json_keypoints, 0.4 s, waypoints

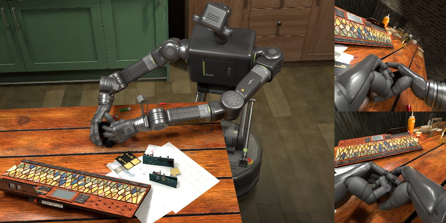R 607 -369 18, 39 52 -76, 82 -57 4, 85, tips 15 -3 125, 24 96 125, 6 96 125, -10 40 66, -22 39 59. L 591 -387 56, -35 -86 -38, -93 37 0, 0, tips 21 -44 80, 17 -50 125, 6 -44 74, -10 -40 66, -22 -39 60. Camera 1745 180 1142, -75 -20 -63, -25 97 -2
{"right": {"points": [560.2, -432.1, 108.4, 564.2, -339.7, 15.9, 650.4, -398.8, 19.6], "thumb": [15.0, -3.5, 124.8], "index": [23.6, 96.1, 125.3], "middle": [6.2, 96.2, 125.2], "ring": [-9.6, 40.4, 66.1], "little": [-21.5, 39.0, 59.3]}, "left": {"points": [632.7, -283.7, 101.4, 581.8, -382.9, 55.8, 600.4, -390.4, 55.8], "thumb": [20.8, -44.2, 80.3], "index": [16.8, -50.3, 125.1], "middle": [5.9, -43.6, 73.9], "ring": [-10.0, -40.1, 66.0], "little": [-21.6, -38.5, 60.0]}}

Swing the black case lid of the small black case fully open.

{"right": {"points": [552.8, -440.1, 109.5, 557.5, -348.1, 16.9, 642.4, -406.5, 20.6], "thumb": [15.2, -1.7, 124.8], "index": [23.5, 96.1, 125.3], "middle": [6.2, 95.9, 124.8], "ring": [-9.6, 40.5, 65.5], "little": [-21.4, 38.9, 59.4]}, "left": {"points": [635.1, -282.0, 101.3, 584.2, -381.1, 55.7, 602.7, -388.6, 55.7], "thumb": [21.1, -43.7, 80.5], "index": [16.8, -48.1, 124.0], "middle": [5.9, -43.6, 73.8], "ring": [-10.0, -40.0, 65.9], "little": [-22.6, -39.5, 60.1]}}
